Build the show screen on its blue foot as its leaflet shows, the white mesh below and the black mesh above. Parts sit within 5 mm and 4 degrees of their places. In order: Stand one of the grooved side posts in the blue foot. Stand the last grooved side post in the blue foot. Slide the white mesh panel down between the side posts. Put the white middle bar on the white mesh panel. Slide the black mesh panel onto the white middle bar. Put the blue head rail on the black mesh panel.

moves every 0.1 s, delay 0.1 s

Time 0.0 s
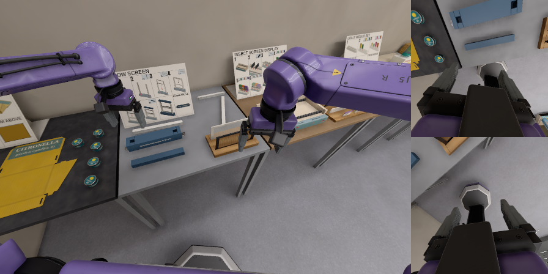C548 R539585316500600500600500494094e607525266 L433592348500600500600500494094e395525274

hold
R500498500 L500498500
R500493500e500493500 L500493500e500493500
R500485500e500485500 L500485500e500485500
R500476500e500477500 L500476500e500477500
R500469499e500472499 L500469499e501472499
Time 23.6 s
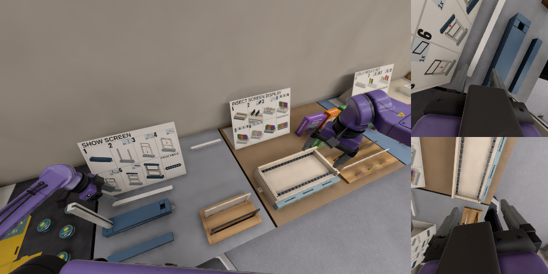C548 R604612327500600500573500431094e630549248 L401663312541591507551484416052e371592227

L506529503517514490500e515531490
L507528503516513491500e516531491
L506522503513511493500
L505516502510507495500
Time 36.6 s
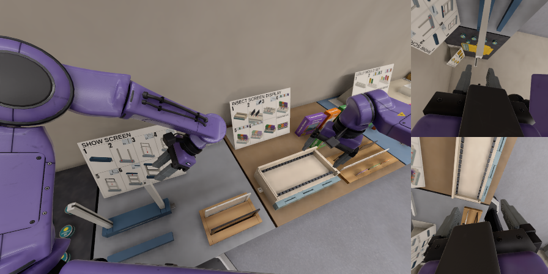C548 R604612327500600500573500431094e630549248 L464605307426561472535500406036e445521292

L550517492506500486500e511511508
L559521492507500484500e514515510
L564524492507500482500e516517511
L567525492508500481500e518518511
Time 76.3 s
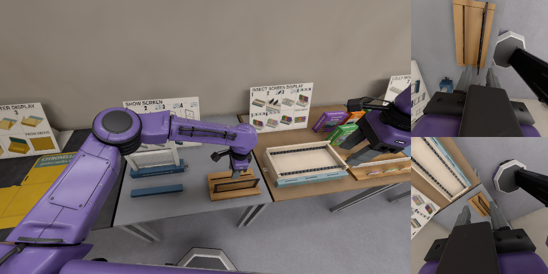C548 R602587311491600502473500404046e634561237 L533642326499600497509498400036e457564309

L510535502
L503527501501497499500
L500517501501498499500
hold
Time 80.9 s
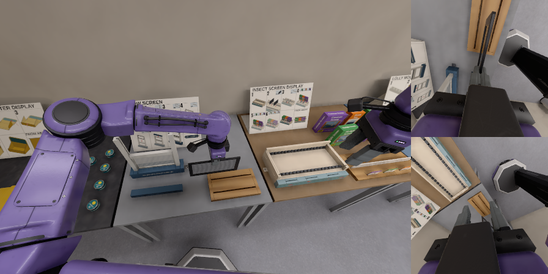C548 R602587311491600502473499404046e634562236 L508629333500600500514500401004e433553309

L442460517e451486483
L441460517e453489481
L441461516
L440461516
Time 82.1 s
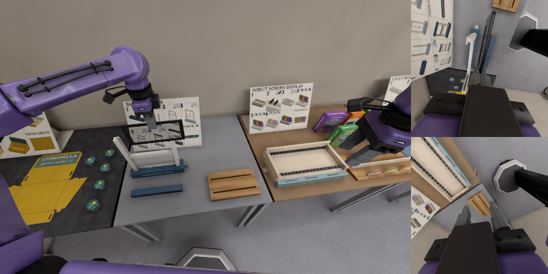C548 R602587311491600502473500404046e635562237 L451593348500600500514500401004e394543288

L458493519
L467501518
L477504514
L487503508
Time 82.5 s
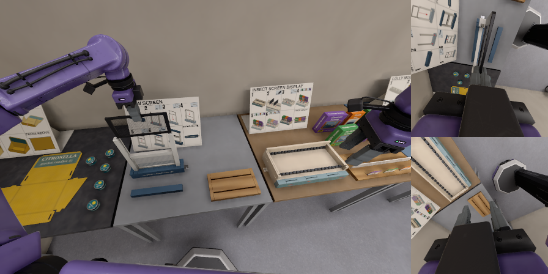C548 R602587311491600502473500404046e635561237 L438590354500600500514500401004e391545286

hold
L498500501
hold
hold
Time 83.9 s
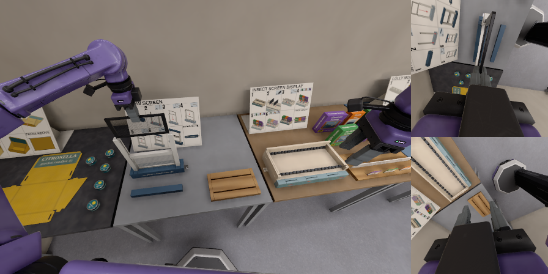C548 R602587311491600502473500404046e634561237 L436593355500600500513500401004e390547286

L500506500
hold
hold
hold
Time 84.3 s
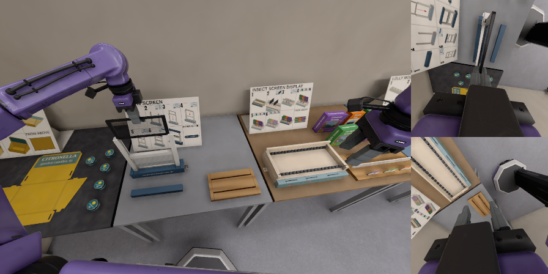C548 R602587311491600502473500404046e634561237 L436595355500600500514500401004e390547286

hold
L500504500
L500509500
L500518500
L500526500
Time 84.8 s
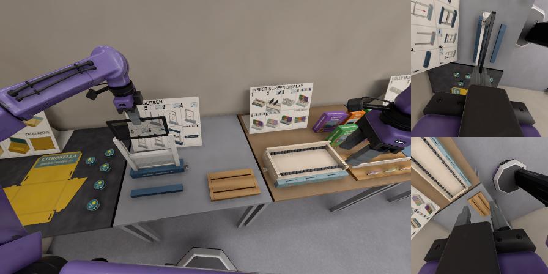C548 R602587311491600502473500404046e634561237 L436597355500600500513500401004e389548286

L499536500e495517502
L499542500
L500544500
L500542500
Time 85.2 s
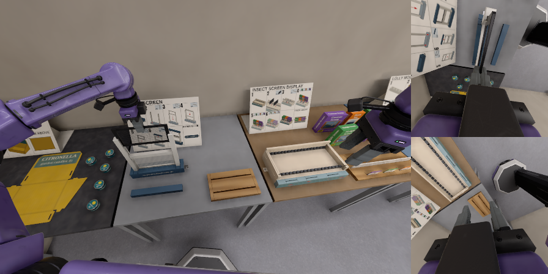C548 R602587311491600502473500404046e634561237 L436610355500600499514500401004e388554287

L500536499
L500528499
L500520499
L500513500
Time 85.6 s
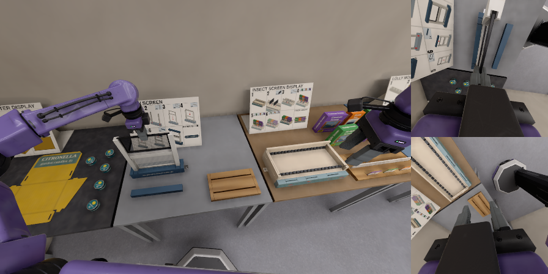C548 R602587311491600502473500404046e634562237 L436620355500600500514500401004e388556288

L500508500
L500505500
L500503500
L500502500
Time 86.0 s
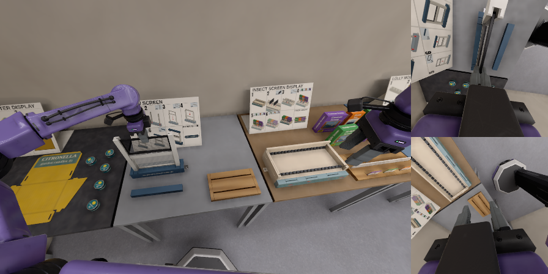C548 R602587311491600502473500404046e634561237 L436623355500600500513500401004e388558288

hold
hold
L500501500
L500501500500500500532
hold
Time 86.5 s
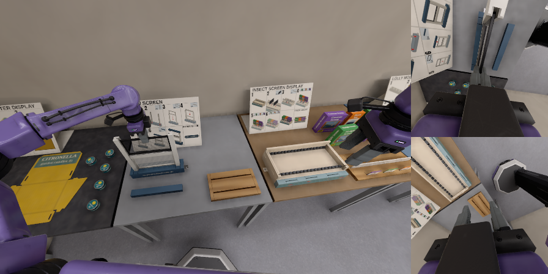C548 R602587311491600502473500404046e634562237 L436623355500600500514500401018e388558288

hold
hold
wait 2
L500499500
L500496500
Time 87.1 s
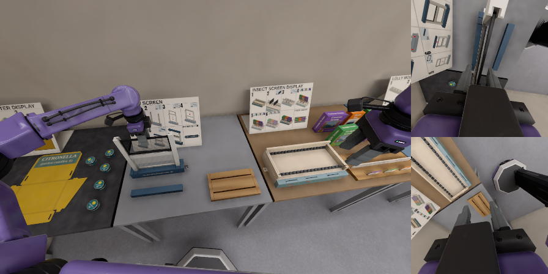C548 R602587311491600502473500404046e634561237 L436623355500600500513500401036e388558288

L500491500
L500482500e499497498
L500474500
L500473500
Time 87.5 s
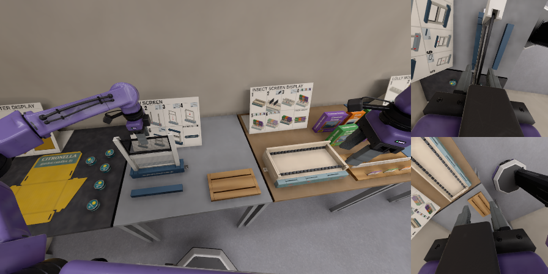C548 R602587311491600502473499404046e634561237 L436619355500600500514500401036e388557287

L500478500
L500486499
hold
hold
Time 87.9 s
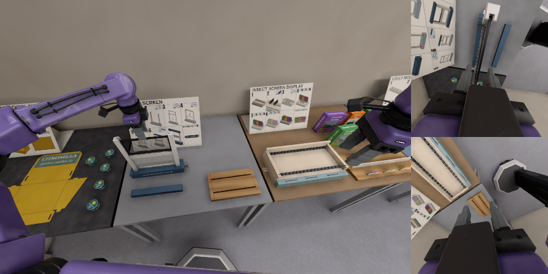C548 R602587311491600502473500404046e634561237 L436613355500600500514500401036e388555287

hold
L500500500
hold
L501500497
L503499491499500500500
L508499479498500500526
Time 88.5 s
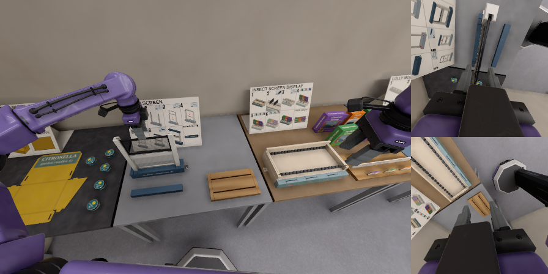C548 R602587311491600502473499404046e634561237 L437613354500600500513500401036e387554287

L514499463496500499500
L516507454494500499500e489503488
L514521454493500499500
L508538461493500499500
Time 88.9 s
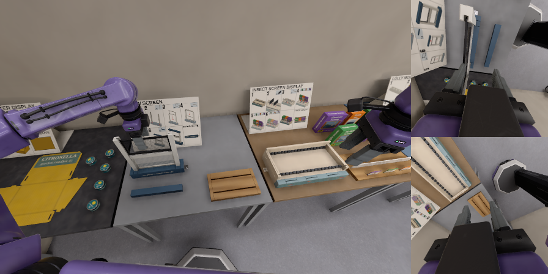C548 R602587311491600502473499404046e634561237 L441614344501600496513496401062e385554284

L503553470493501499500
L498559474
L495559474498501500500
L493559475501500500500e489525490
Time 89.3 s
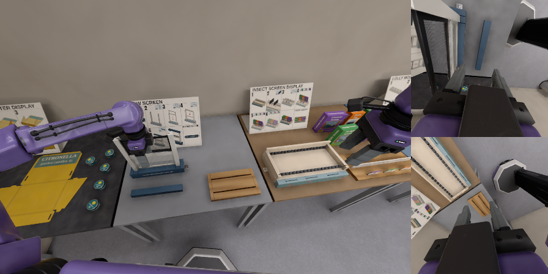C548 R602587311491600502473499404046e634561236 L442630334501599489513489401062e382559282

L494561480504500500500
L496565485505500500500
L499568491506500501500
L500569494506500501500
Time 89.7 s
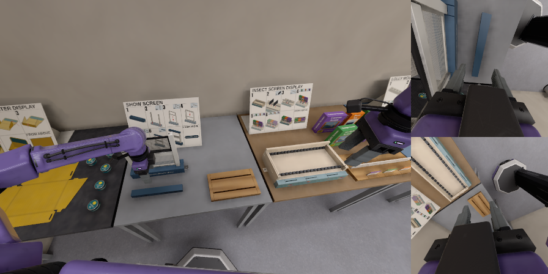C548 R602587311491600502473500404046e635562237 L440654327500600493513493401062e380569280

L501567495506500501500e507524509
L501559495
L500545496504501500500
L500529498
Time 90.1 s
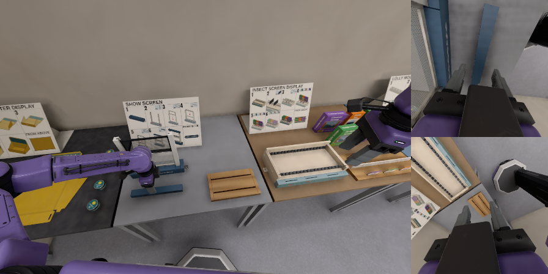C548 R602587311491600502473499404046e634561237 L440673325499600498513498401062e382575283

L500515499502500500500
hold
hold
hold
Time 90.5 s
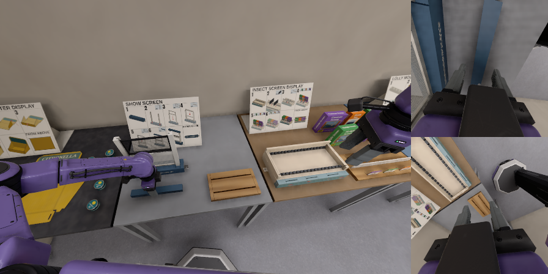C548 R602587311491600502473500404046e634561237 L440677325499600500513500401062e383576284

hold
L500504500
L501509500
L501517500
L501521499
L500522499
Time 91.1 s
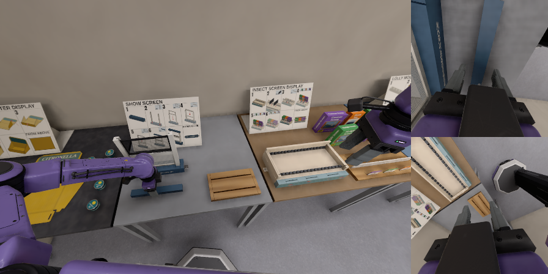C548 R602586311491600502473500404046e634561237 L440680325499600499513499401062e385578286

L501519500
L500514500
L500509500e501506500
L500505500
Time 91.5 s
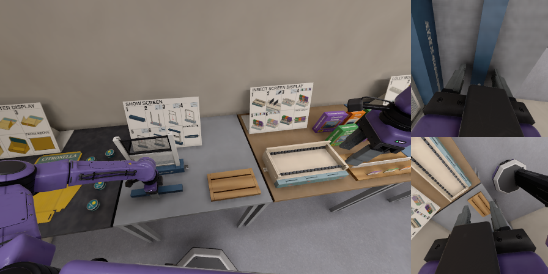C548 R602586311491600502473500404046e634561237 L440686325499600499513500401062e386580287

hold
hold
hold
L500500500500500500460
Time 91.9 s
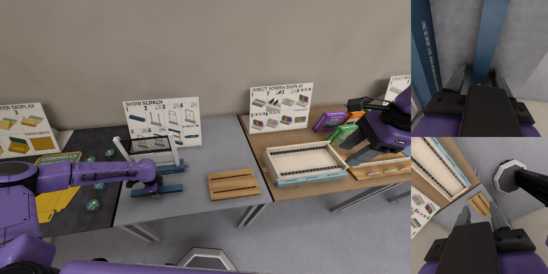C548 R602587311491600502473500404046e634561237 L440687325499600499513500401062e386581287

L500500500500500500460
L500500499500500500460
L500500499500500500470
hold
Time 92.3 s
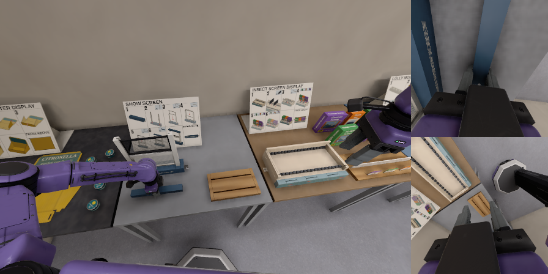C548 R602587311491600502473500404046e634561237 L440687325499600500513500401030e386581287

L500497500
L500492500
L500482500
L500473500
L500471500
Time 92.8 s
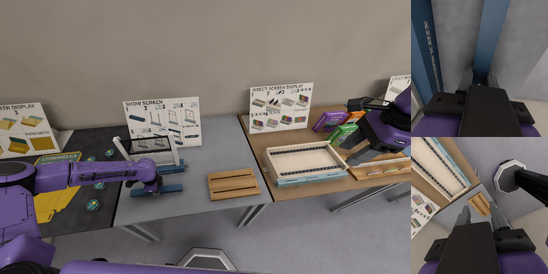C548 R602587311491600502473499404046e634561236 L440684325499600500513500401030e385579286

L500474500
L500483500
hold
hold
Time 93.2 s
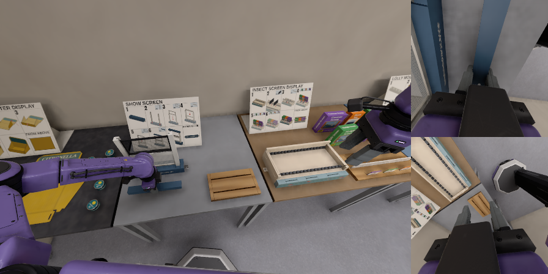C548 R602587311491600502473500404046e634561237 L440676325499600500513500401030e383576284

hold
hold
L500493500
L500484501
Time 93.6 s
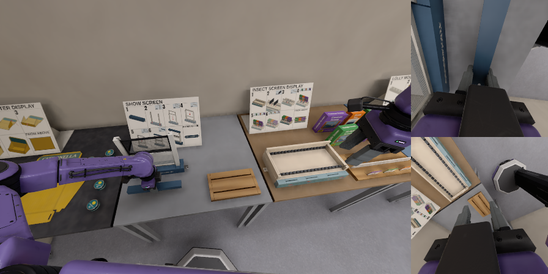C548 R602587311491600502473500404046e634561237 L440675325499600499513500401030e383575284

L499468502e492492490
L499454504
L498443505499499500500
L498436507
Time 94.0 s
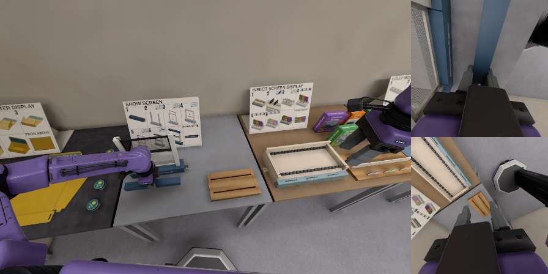C548 R602587311491600502473499404046e634561237 L440663326500600500513500401030e380572280

L497433509
L496432512498500500500
L496433514e497481493
L495433516498499500500e499483496
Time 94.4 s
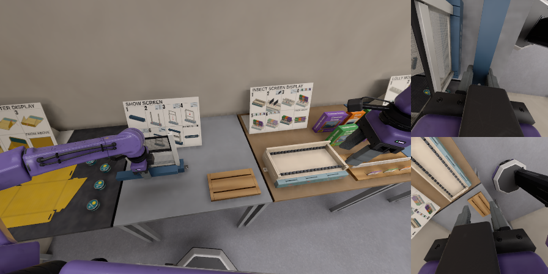C548 R602587311491600502473499404046e634561237 L439644329500600499513499401030e378566278

L494435520
L494438525
L495444534500500500500
L496451541501500500500
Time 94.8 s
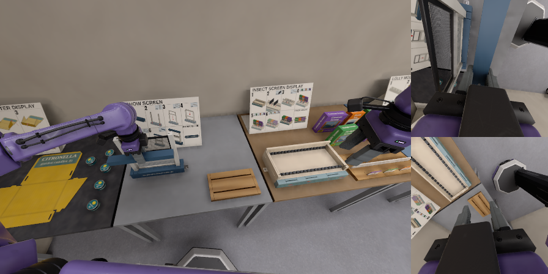C548 R602587311491600502473500404046e635562237 L437621337500600498514498401030e380559278

L497461543
L498472541502500500500
L498485533
L499496525e511500513
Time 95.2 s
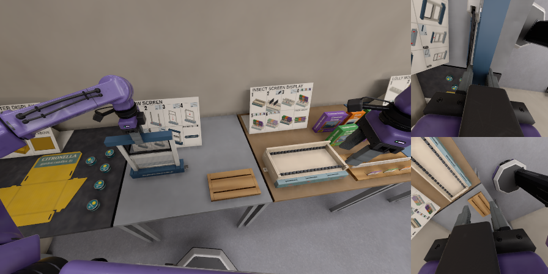C548 R602587311491600502473500404046e634562236 L436611350500600499514499401030e385553284

L499502516e507503509
L500503510e505504507
L500503506
hold
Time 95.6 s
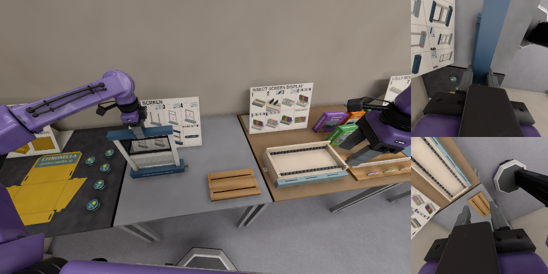C548 R602587311491600502473500404046e634562236 L436611355500600499514499401030e388554287

L500500501
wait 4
L500501499501500501500
L501503499
L501504499
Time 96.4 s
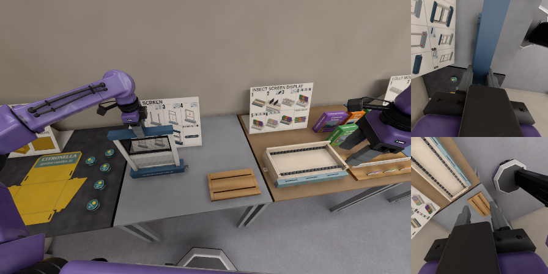C548 R602587311491600502473499404046e634562237 L436612355500600500514500401030e388554287

L501504500
L500504500
L500505500
L500505500
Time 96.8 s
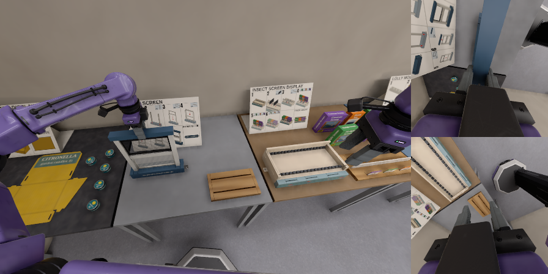C548 R602587311491600502473500404046e634561237 L436613355499600500514501401030e388555287

L500505499
L500505499
L500505500
L500505500
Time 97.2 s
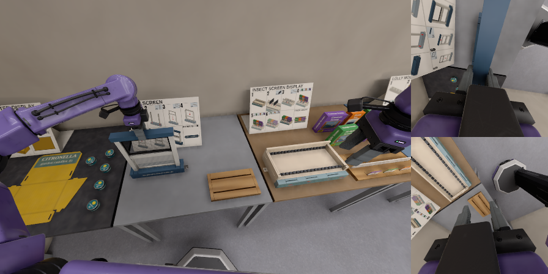C548 R602587311491600502473500404046e634562237 L436615355499600500514500401030e387555287

L500504500
L500504500
L500504500
hold
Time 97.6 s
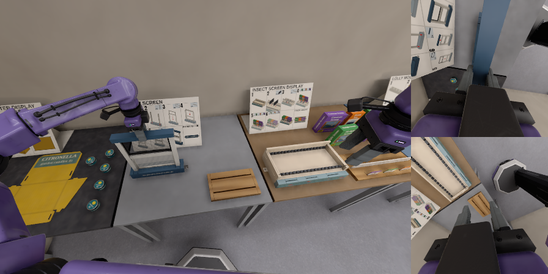C548 R602587311491600502473500404046e634561237 L436617355499600500514500401030e387556287

hold
hold
hold
L500500500
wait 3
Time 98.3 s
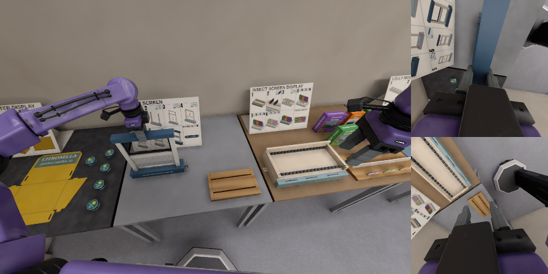C548 R602587311491600502473500404046e634562237 L436617355499600500514500401030e387556287

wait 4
L500500500500500500532
L499501500
hold
hold
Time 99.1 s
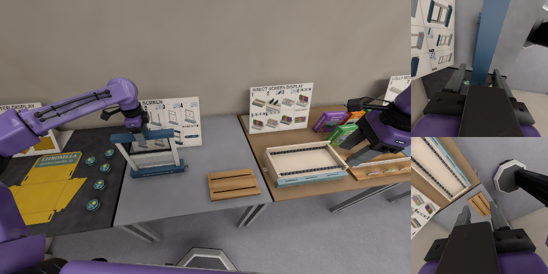C548 R602587311491600502473500404046e634562237 L436617355499600500514500401062e387556287

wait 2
L500499500
L500495500
L500487500
L500474499
L500460499
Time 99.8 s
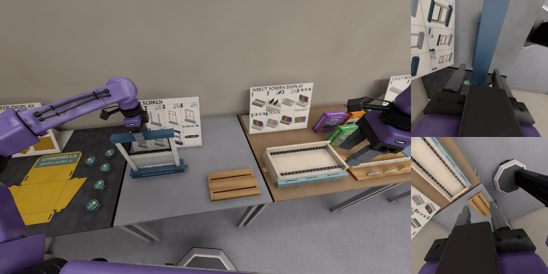C548 R602587311491600502473499404046e634562237 L436616355499600500514500401062e387555287

L500448499
L500443500e507479499
L501450500e507482499
L500463500e506487500
